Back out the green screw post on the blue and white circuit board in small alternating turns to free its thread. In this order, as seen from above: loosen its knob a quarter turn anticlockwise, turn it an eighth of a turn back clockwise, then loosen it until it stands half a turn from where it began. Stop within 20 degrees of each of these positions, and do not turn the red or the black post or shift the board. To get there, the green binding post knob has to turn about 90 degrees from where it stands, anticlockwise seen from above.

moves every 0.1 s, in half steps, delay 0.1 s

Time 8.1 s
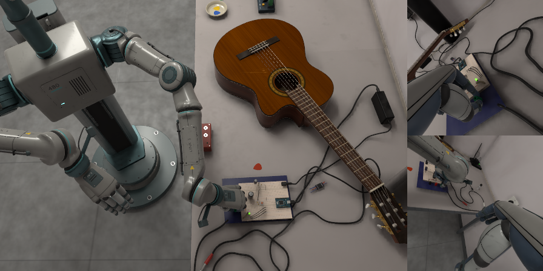C563 R420721318500600500578500437093t515490622i521603619m504605623r487605619l472601598e314660344 L504772316500600499400500494000t515460621i516439622m507468570r492471564l483469556e464702399

Lt503495498i501505499
hold
hold
Lt501496499i500504499r500500499
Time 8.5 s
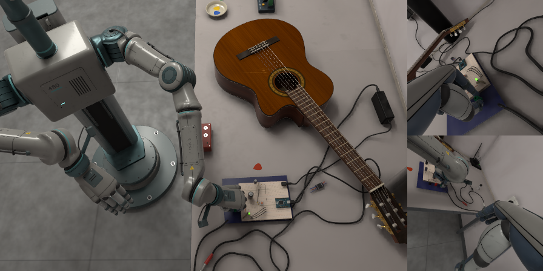C563 R420721318500600500578500437093t515490622i521603619m504605623r487605619l472601598e314660344 L504772316500600500400500494000t516461621i516438622m507468570r492471564l483469556e464702399

Lt500499500i500501500l500500501
Lt500501500i500499500r499500500l501500500
Lt500503500i500497501r499500500l501500500
Lt500507500i500495501m500500501r500500501l500500501
Lt499512500i499490500m500500503r500500505l500501505
L500500500i499494500m500498510r500499509l500500510
Lt499507500m500499507l500501508
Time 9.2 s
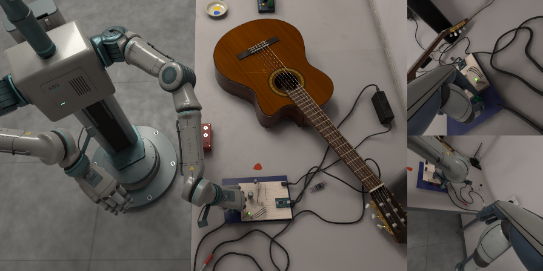C563 R420721318500600500578500437093t515490622i521603619m504605623r487605619l472601598e314660344 L504772316500600500400500494002t516468621i516432623m507468571r492471566l483469557e464702399

Lt500504501m499497511r500498506l500499508
Lr500498504l500499505
Lm499498507r500499503l500498504
Lm500499503r500499502l500499502
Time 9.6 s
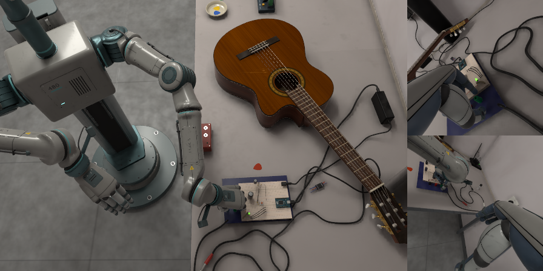C563 R420721318500600500578500437093t515490622i521603619m504605623r487605619l472601598e314660344 L504772316500600500400500494013t515475622i515429623m506466582r492469576l482469567e464702399

Lm500499503l500499502
Ll500499502
Lm500499501
L500500500500502500500
L500496500500518500500l500500501
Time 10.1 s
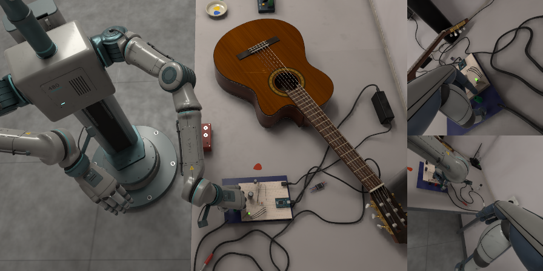C563 R420721318500600500578500437093t515490622i521603619m504605623r487605619l472601598e314660344 L504772316500600500400500495014t515476622i515429623m506464587r492468578l482467570e464702399

L500494500500538500500
L502494502500558500500e539492552
L502494502500572500500
L502496502500582502500
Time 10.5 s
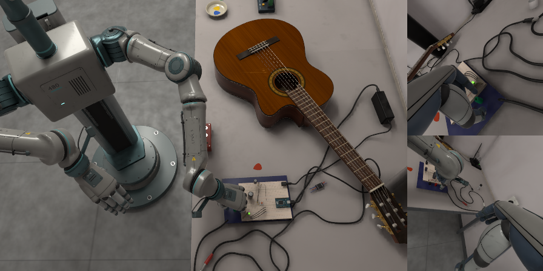C563 R420721318500600500578500437093t515490622i521603619m504605623r487605619l472601598e314660344 L504771316500600500404500527014t515476622i515429623m506464587r492468578l482468570e469700405

L500498502500580502500e535514564
L500500502498564502500
L502504500498544500500
L502502500500524500500
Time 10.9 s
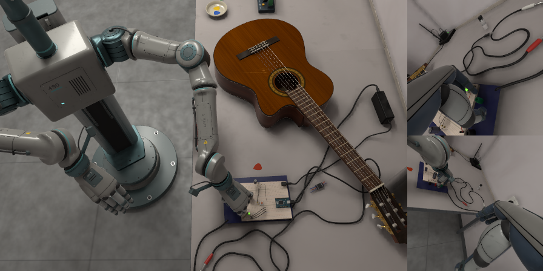C563 R420721318500600500578500437093t515490622i521603619m504605623r487605619l472601598e314660343 L504770316500600500430500572014t515476622i515429623m506464587r492468578l482468570e476702418

L500500500
hold
hold
L502502500t500494499i500502500
L502502502
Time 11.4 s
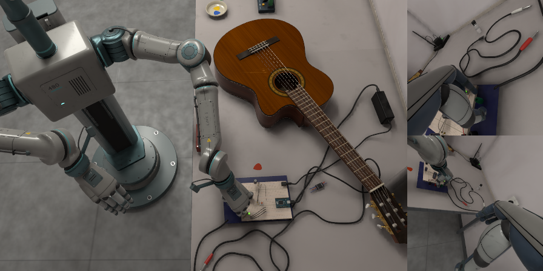C563 R420721318500600500578500437093t515490622i521603619m504605623r487605619l472601598e314660344 L504771316500600500435500576014t515476622i515429623m506464587r492468578l482468570e477702420

L500502502t500494500
Lt500496500i500502500
Lt500497500i500502500
Lt500496500i500502500
Lt500496500i500502500
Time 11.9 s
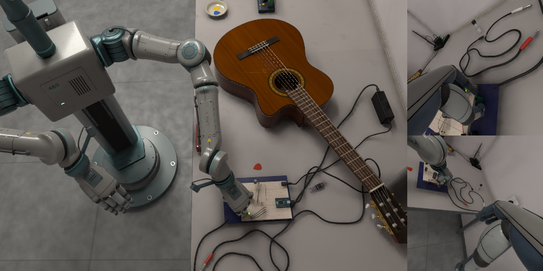C563 R420721318500600500578500437093t515490622i521603619m504605623r487605619l472601598e314660344 L504771317500600500435500576006t515469622i515432623m506464587r492468578l482468570e477702420

Li500503500
Lt499497500i500503500
Lt499497500i500504499
Lt500497500i501504499
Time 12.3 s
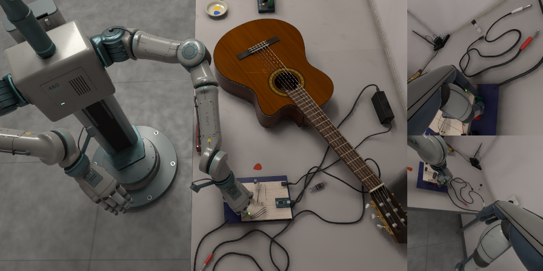C563 R420721318500600500578500437093t515490622i521603619m504605623r487605619l472601598e314660344 L504771317500600500435500576000t515464622i515435623m506464587r492468578l482468570e477702420

hold
Lt500501500i499495501
Lt501493497i500502500m500501499r500501498l501500499
Lt502489496i501507499m500502496r500501496l501501496
Lt502487495i502512498l502501496
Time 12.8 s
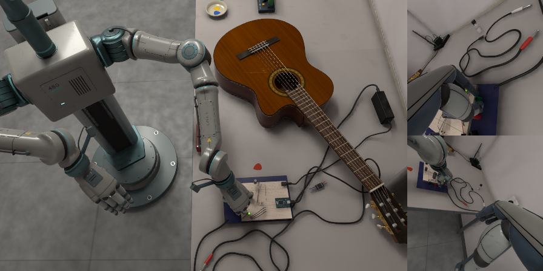C563 R420721318500600500578500437093t515490622i521603619m504605623r487605619l472601598e314660344 L504771317500600500435500576000t515462622i515435623m506464587r492468578l482468570e477702420

Lt501488495i501511497m500502496r500501496l502501496
Lt501484494i502513496m500502496r500501496l502500496
Lm500502496r500501496l501501496
Lm501502496r500501496l501501496
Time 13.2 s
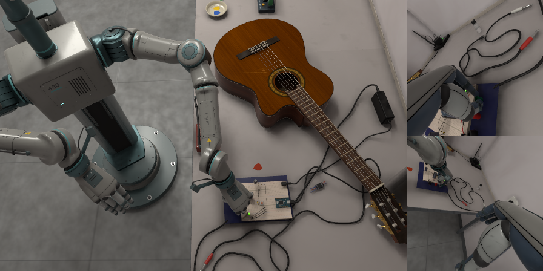C563 R420721318500600500578500437093t515490622i521603619m504605623r487605619l472601598e314660344 L504771317500600500435500576000t516460621i516438622m506466583r492470573l484469564e477702420

L500500500500498500500m501501496r500501496l500501496
L500500500500488500500i502514497m501501496r500501496
L500500498500478500500m500501496r500501496l500500498
L500500498500464500500m500501496r500501496l501499498
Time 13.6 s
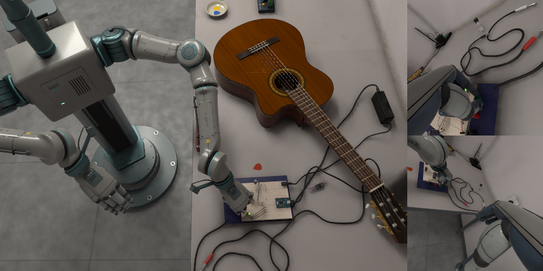C563 R420721318500600500578500437093t515490622i521603619m504605623r487605619l472601598e314660344 L504771317500600500431500572000t516459621i516438622m507466581r492471569l483470560e477702419

L500500500500452500500
L500500500500448500500i501512497m500501496r500500496l500499499e482494464
L500500498500448500500
L498500498500448498500t502485494i501511497m500501496
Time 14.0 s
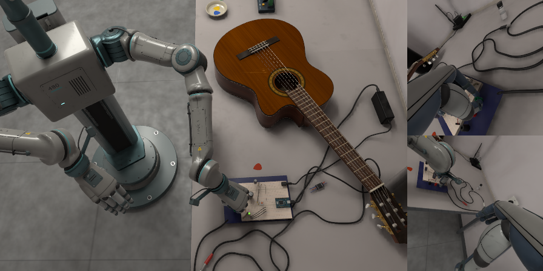C563 R420721318500600500578500437093t515490622i521603619m504605623r487605619l472601598e314660344 L504771316499600500410499544000t515460621i516439622m507466577r492472565l483469557e474700413

L498500498500450498500m500501496
L498500498502460500500e476508461
L498500498502470500500t503486494i502510497m500501496l501500500
L498500500500484500500
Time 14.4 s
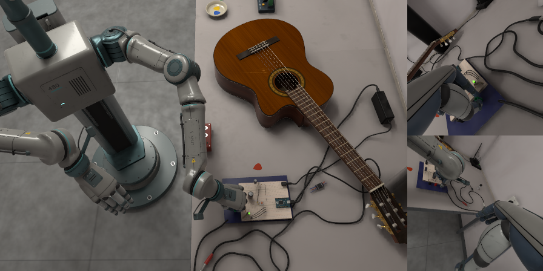C563 R420721318500600500578500437093t515490622i521603619m504605623r487605619l472601598e314660344 L504771316499600500401499511000t514460621i516439622m507467573r492472564l483469557e468700404

hold
Lt503485494i501512497m500500498
hold
hold
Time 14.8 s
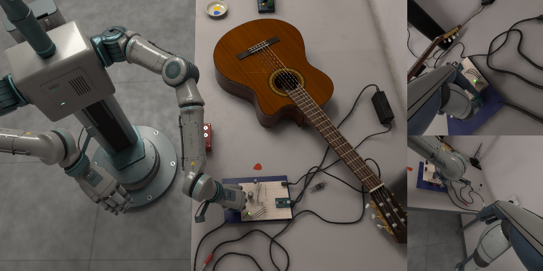C563 R420721318500600500578500437093t515490622i521603619m504605623r487605619l472601598e314660344 L504771316499600500400499507000t515459621i516438622m507468570r493472564l483469557e467700402

hold
L498500500500510500500
L498500500500522500500
L500498500500536500500
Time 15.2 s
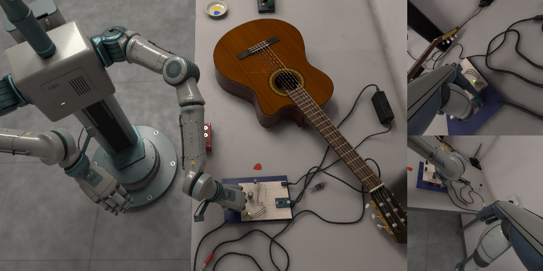C563 R420721318500600500578500437093t515490622i521603619m504605623r487605619l472601598e314660344 L503771316499600500401499512000t515459621i516438622m507468570r493472564l483469557e467700403

L500500502500544500500
L500500502500550500500e527502545
L500498500500550500500
L502500500500550502500
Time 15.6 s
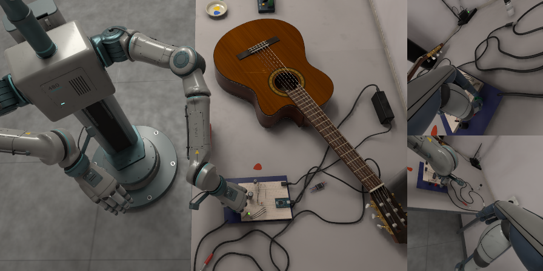C563 R420721318500600500578500437093t515490622i521603619m504605623r487605619l472601598e314660343 L504771316500600501410500544000t515459621i516438622m507468570r493472564l483469557e472700411

L500500500500550502500t504484494
L500500502500548500500e516514534
L500500502498548500500
L502500500500540502500t503485493i502512497
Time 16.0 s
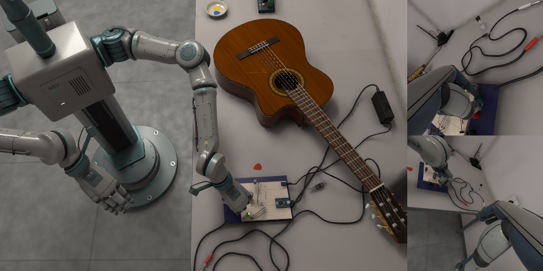C563 R420721318500600500578500437093t515490622i521603619m504605623r487605619l472601598e314660343 L504771316500600501433499574000t516459622i516438622m507468570r493472564l483469557e476701418

L500498500500528502500t502486494i501511498
L500500500500514500500
Lt502486494i502513497
Lt502485493
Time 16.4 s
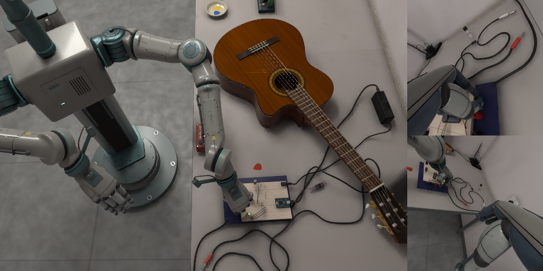C563 R420721318500600500578500437093t515490622i521603619m504605623r487605619l472601598e314660344 L504771316500600501447499585000t516459622i516438622m507468570r493472564l483469557e477703421

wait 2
L500500500500490500500
L498500500500480500500
L498500500500466500500e494492485
L498500500500456500500
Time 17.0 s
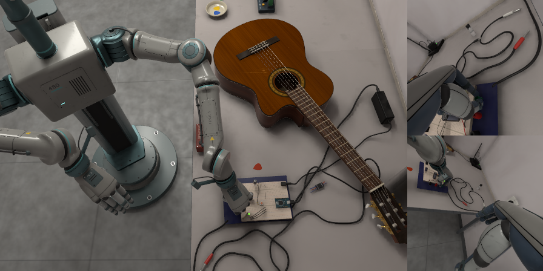C563 R420721318500600500578500437093t515490622i521603619m504605623r487605619l472601598e314660344 L504771316500600501441499580000t516459622i516438622m507468570r493472564l483469557e477702420

L498500498500452498500
L500500498500452498500t502484493i502514496
L500498498500452500500e483496468
L500498500500452500500i502515496
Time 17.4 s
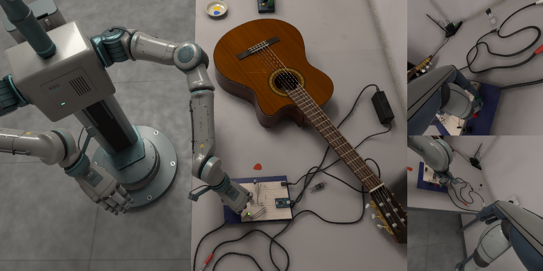C563 R420721318500600500578500437093t515490622i521603619m504605623r487605619l472601598e314660344 L503771316500600500417500555000t516459622i516438622m507468570r493472564l483469557e474700414

L500500500502452500500t502481491i503518495
L500500498502452498500t502480490i503519494
L500500498500452498500i503520494
L500500500500452500500
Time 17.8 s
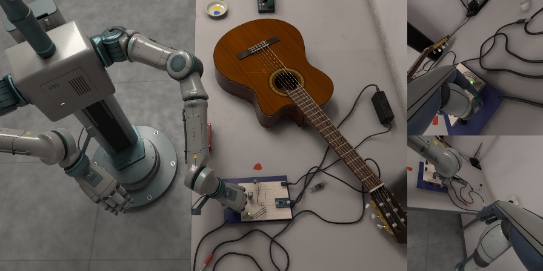C563 R420721318500600500578500437093t515490622i521603619m504605623r487605619l472601598e314660344 L503771316499600500402499522000t516458621i516437622m507468570r493472564l483469557e469699406

L500500500500452500500e468516456
L500500498502456498500
L500500498502464500500
L500500500500472500500
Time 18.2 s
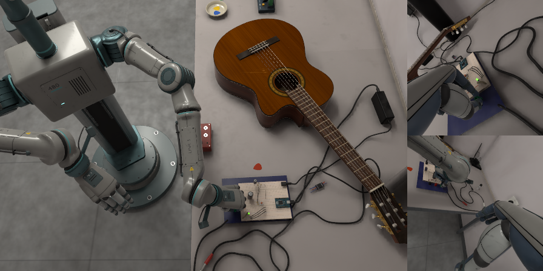C563 R420721318500600500578500437093t515490622i521603619m504605623r487605619l472601598e314660344 L503771316499600500401499487000t516458621i516437622m507468570r493472564l483469557e462702397

hold
hold
L500500500500500500500
hold
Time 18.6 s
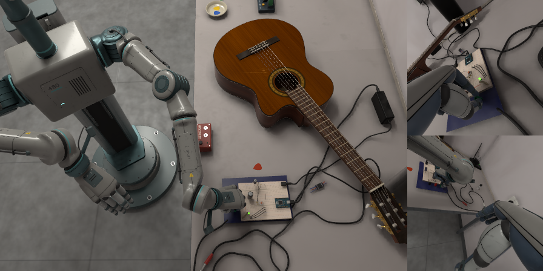C563 R420721318500600500578500437093t515490622i521603619m504605623r487605619l472601598e314660344 L503771316499600500403499474000t515458621i516437622m507468570r493472564l483469557e459704393

Lt502485493i502516496
Lt501495498i501505499
Lt500501500i500499500r500500499
Lt500503500i500497500r500500499
Lt500505500i499495501r499500500
Lt500514500i499491500m500499508r499500503l500500506
Lm500499506r499499509l499500505
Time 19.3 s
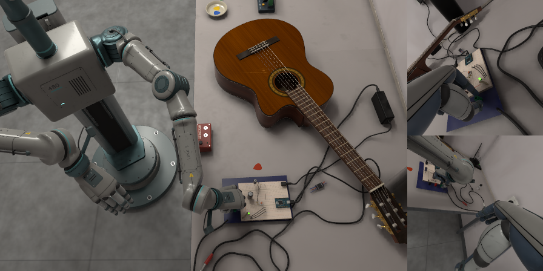C563 R420721318500600500578500437093t515490622i521603619m504605623r487605619l472601598e314660344 L503771316499600500403499475000t515462621i515433623m507468570r492472565l483469557e459704393

Lt500509500i500498500m500498511l499499509
Li500503500m500498506l500500505
Lm500497506r500498506l500499507
Lm500499503l500499503
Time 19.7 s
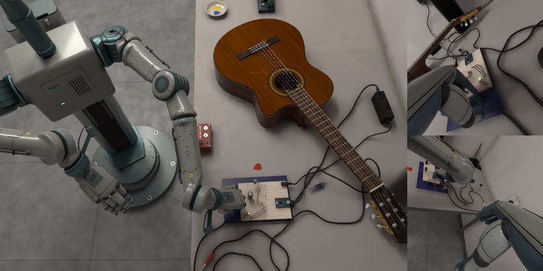C563 R420721318500600500578500437093t515490622i521603619m504605623r487605619l472601598e314660344 L503771316499600500403499475010t515473621i515430623m507466581r492471573l482469565e459704393

Lm500499503r500499503
Lm500499504r500499501l500499503
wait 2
L500498500500514498500
L500496500500532498500l500500501
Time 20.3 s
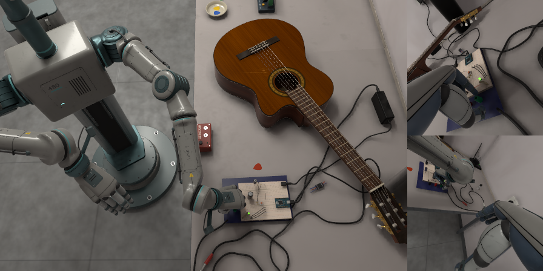C563 R420721318500600500578500437093t515490622i521603619m504605623r487605619l472601598e314660344 L503771316499600500403499475011t515473621i515431623m507463586r492468578l482468570e459704393

L502496502500552498500e545480553
L502496504500568500500
L502498504500574502500
L502500502500574502500e543500569
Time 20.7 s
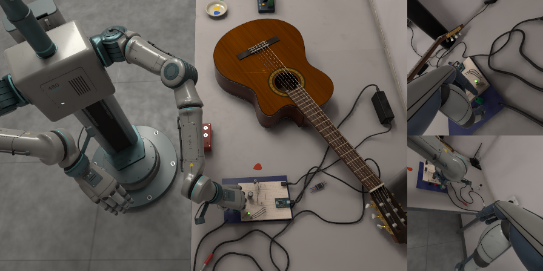C563 R420721318500600500578500437093t515490622i521603619m504605623r487605619l472601598e314660343 L504770316501600501401500511011t515473621i515431623m507463586r492468578l482468570e467700403

L502502502500574502500
L502502502500572502500
L502502502498560500500
L502504502498542500500
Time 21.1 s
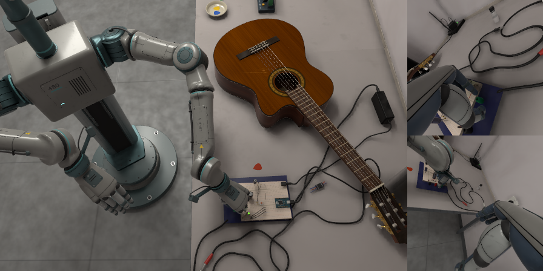C563 R420721318500600500578500437093t515490622i521603619m504605623r487605619l472601598e314660343 L504770316500600501421499561011t515473621i515431623m507463586r492468578l482468570e475700416

L502502500498524502500
hold
L500502500
hold
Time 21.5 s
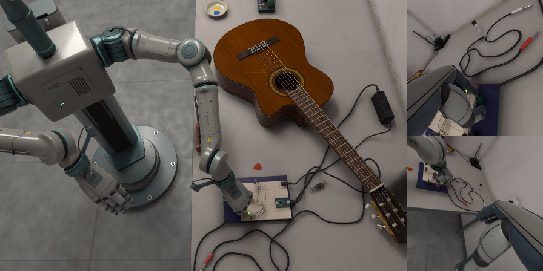C563 R420721318500600500578500437093t515490622i521603619m504605623r487605619l472601598e314660344 L504771317500600500435500576011t515473621i515431623m507463586r492468578l482468570e477702420

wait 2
Lt500496500i501506499
hold
L498500500
Lt500497500i500499500
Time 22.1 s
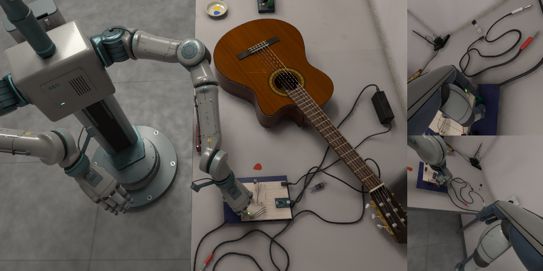C563 R420721318500600500578500437093t515490622i521603619m504605623r487605619l472601598e314660344 L504771317500600500435500576005t515470621i516437622m507463586r492468578l482468570e477702420

Lt500497501
Li499493501
Lt500496500
Lt500495500
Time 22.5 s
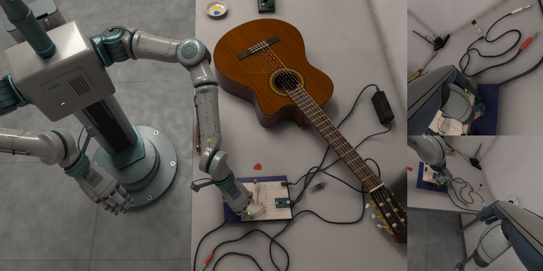C563 R420721318500600500578500437093t515490622i521603619m504605623r487605619l472601598e314660344 L504771317500600500435500576004t515467622i515433623m507463586r492468578l482468570e477702420

Lt500498499i500502500
Lt500494498i501509499m500501499r500501498l501500499
Lt500498500i501506499m500500501r499500500l500500501
Li501505499l500500501
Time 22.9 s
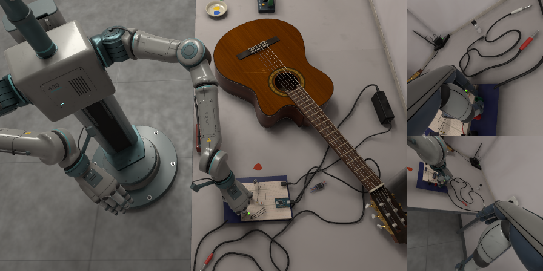C563 R420721318500600500578500437093t515490622i521603619m504605623r487605619l472601598e314660344 L504771317500600500435500576000t516463621i515435623m507464586r492469578l482468570e477702420

Lt500504501i501505499
Li500503499
Lt500495498i500502500m500500499r500501499l501500500
Lt501487495i501508498m500502496r501501496l501500497
Lt502480492i503516496l502501496
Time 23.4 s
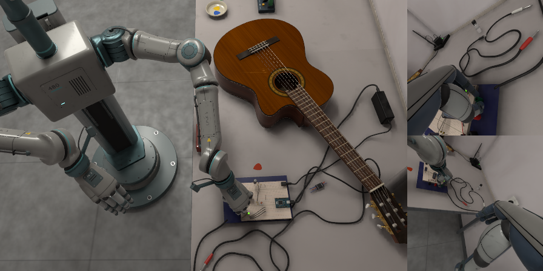C563 R420721318500600500578500437093t515490622i521603619m504605623r487605619l472601598e314660344 L504771317500600500435500576000t515463621i516438622m507464586r491469578l482468570e477702420

Lt501485494i502514496m500502496r500501496
Li502515496m500502496r500501496l502500496
Lt502482493i503518494m500502496r500501496l502500496
Lm500502496r500501496
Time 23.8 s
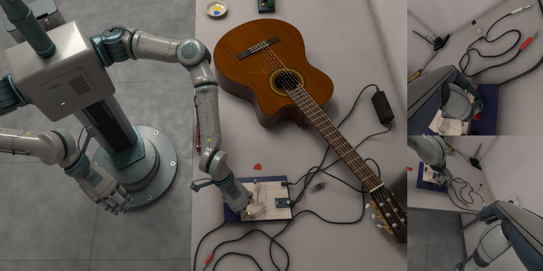C563 R420721318500600500578500437093t515490622i521603619m504605623r487605619l472601598e314660344 L504771317500600500435500576000t515461621i516440622m507466582r492470574l483469565e477702420

Lt502481492m500501496r500501496l501501496
hold
Lt502484494i500514496m500501496r500501496l500501496
Lt502490497i498507498m500501496r500501496l500500497
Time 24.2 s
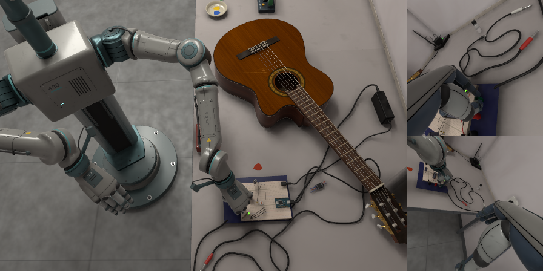C563 R420721318500600500578500437093t515490622i521603619m504605623r487605619l472601598e314660344 L504771317500600500435500576000t515461621i519440622m507466579r492471570l484470561e477702420

Lm500501496r500501496
Lt503491497i500507498m500501496r500500496
Li501506499m500501496
Lt503492497i501505499
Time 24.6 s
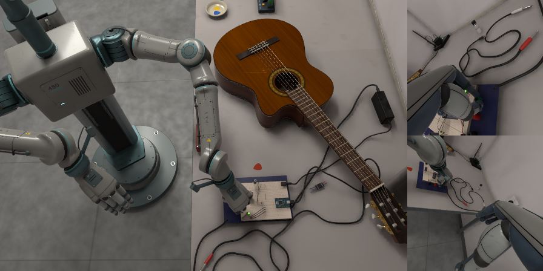C563 R420721318500600500578500437093t515490622i521603619m504605623r487605619l472601598e314660344 L504771317500600500435500576000t515461622i516440622m506467575r492472566l483470558e477702420

Lm500500498r500499498l500499502
Li500505499m500499500r500499499
Lm500499501l500500503
hold
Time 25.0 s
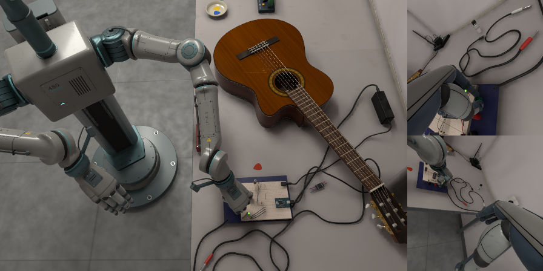C563 R420721318500600500578500437093t515490622i521603619m504605623r487605619l472601598e314660344 L504771317500600500435500576000t516461622i516439622m506467572r492471566l483469558e477702420

Li501506498l501500501
Lt502491497i501507498
Lt501491497i501508498m500501499r499500498l501500500
Lt501491497i501509498m500501498r499500497l501500499
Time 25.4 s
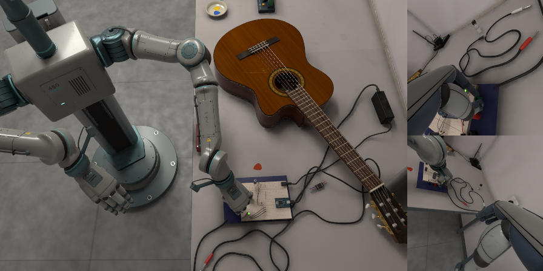C563 R420721318500600500578500437093t515490622i521603619m504605623r487605619l472601598e314660344 L504771317500600500435500576000t516461622i516438622m507467573r492471566l483469559e477702420

Lt501491497m500501497
hold
Ll501500499
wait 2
L500500500500490500500e499502494
L500500500500478500500e495498487
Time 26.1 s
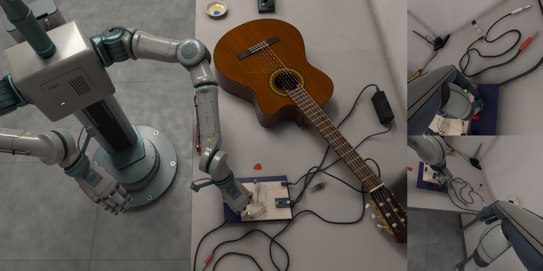C563 R420721318500600500578500437093t515490622i521603619m504605623r487605619l472601598e314660344 L504771317500600500434500575000t516460622i516439622m507468571r492471564l483469557e477702420

L500500500500466500500
L500500500500458498500
L500500498500454498500e484494466
L500500498500452500500
